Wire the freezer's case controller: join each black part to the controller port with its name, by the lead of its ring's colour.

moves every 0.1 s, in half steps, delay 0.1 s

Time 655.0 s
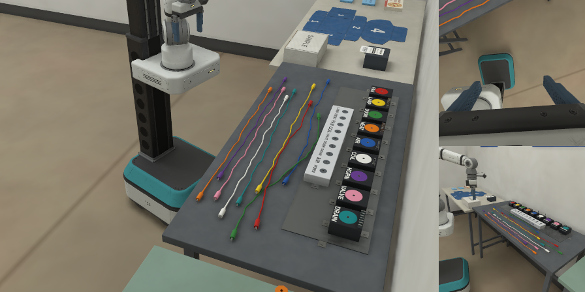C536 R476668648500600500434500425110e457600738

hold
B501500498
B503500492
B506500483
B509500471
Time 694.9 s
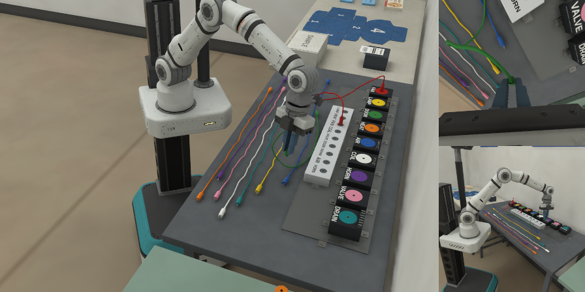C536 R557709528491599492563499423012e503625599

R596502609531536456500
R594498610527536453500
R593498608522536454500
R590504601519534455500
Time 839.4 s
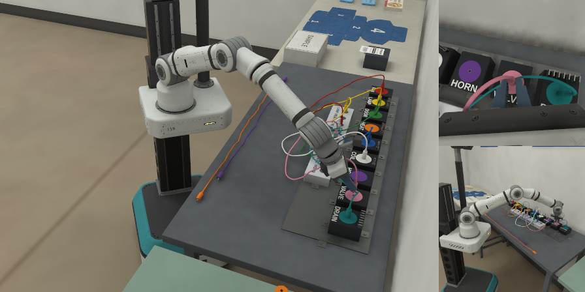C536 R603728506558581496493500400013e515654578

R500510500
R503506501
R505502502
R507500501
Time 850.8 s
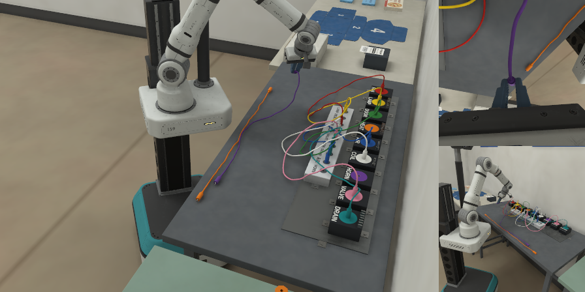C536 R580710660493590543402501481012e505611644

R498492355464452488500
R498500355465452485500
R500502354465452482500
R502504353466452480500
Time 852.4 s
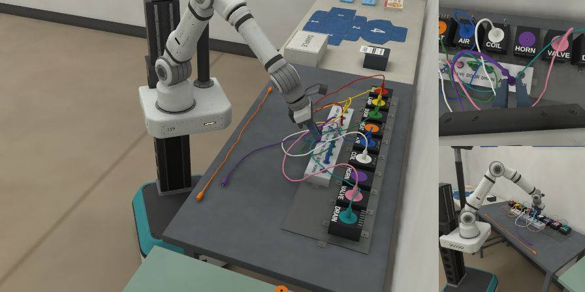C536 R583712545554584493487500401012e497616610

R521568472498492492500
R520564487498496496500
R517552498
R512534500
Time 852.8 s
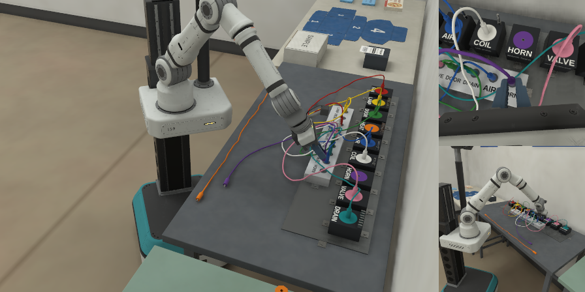C536 R588725539558581496493500400012e503624600

R505520502
R501508502
hold
hold
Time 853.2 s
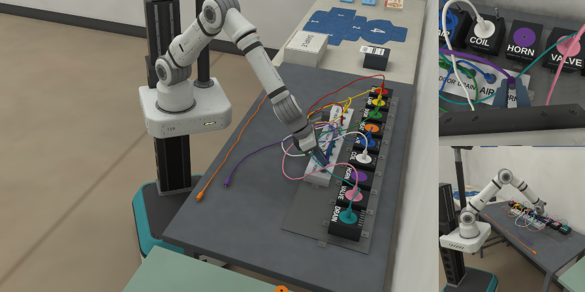C536 R589729540558581496493500400012e505627598

hold
hold
hold
R499508498
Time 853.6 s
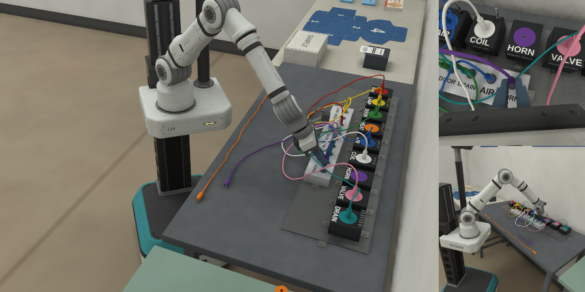C536 R589729540558581496493500400012e505627598

R496516497
R497518499
R500512500
R501506502
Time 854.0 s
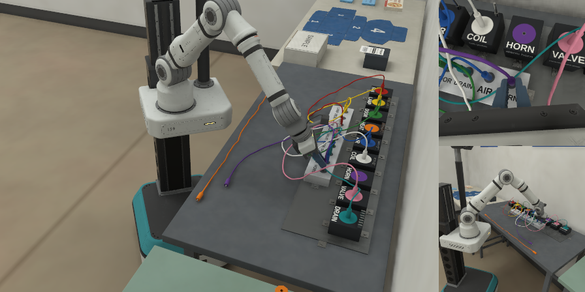C536 R588732539558581496493500400012e506628597

R505502504
R513500507
R519498510
R522500511
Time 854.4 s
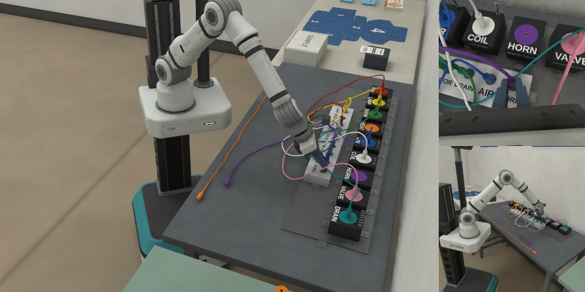C536 R590733540558581496493500400012e507628597

R519500510
hold
R500498500
R487498493
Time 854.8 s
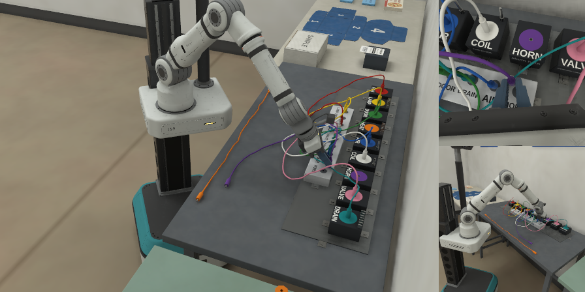C536 R593733542558581496493500400012e509629598

R478498489
R478498489
R485498493
hold
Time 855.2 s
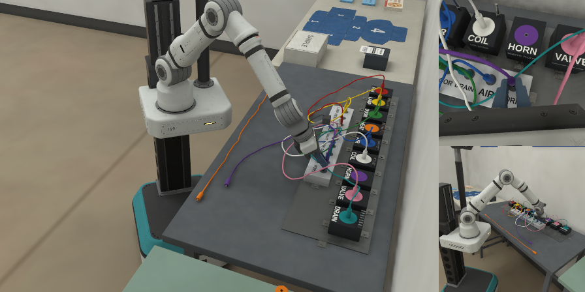C536 R590733540558581496493500400012e507628597

R497500499
hold
hold
R496500497502500508500
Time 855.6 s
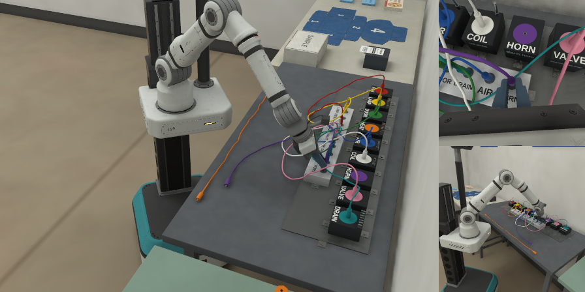C536 R589733540558581496493500400012e506628597

R494500497503500519500
R498500496504500528500
R503500496502500533500
R505502497502500533500
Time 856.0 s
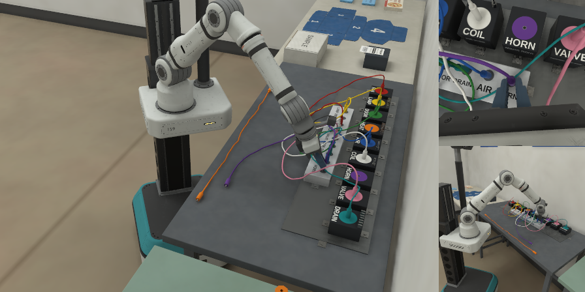C536 R588733539545589498493501400012e508629597

R504502500501500531500
R504502500501500527500
R507502501502500520500
R506502503501500511500
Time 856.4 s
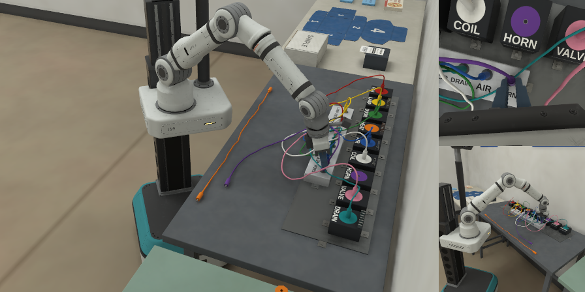C536 R589733539525597498493500400012e514634597

R507500505500500504500
R507500505
R506500503
R504500503
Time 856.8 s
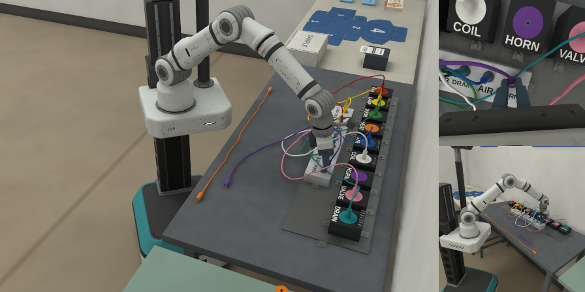C536 R591733539521598499493500400012e517636597

hold
hold
hold
R497498499500500487500
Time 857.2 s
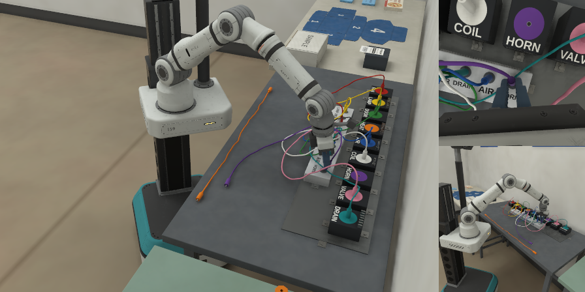C536 R591733540521598499493500400012e517636597

R496496500499500473500
R494496501498500467500
R494496501497500465500
R493496499497500465500
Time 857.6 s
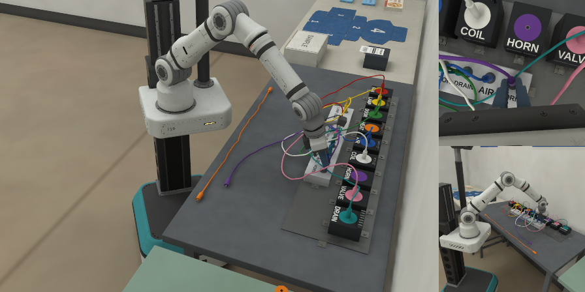C536 R590733540539592498493500400012e512632597

R490498499498502467500
R490500499502502470500
R493500499507500471500
R495500498511500471500
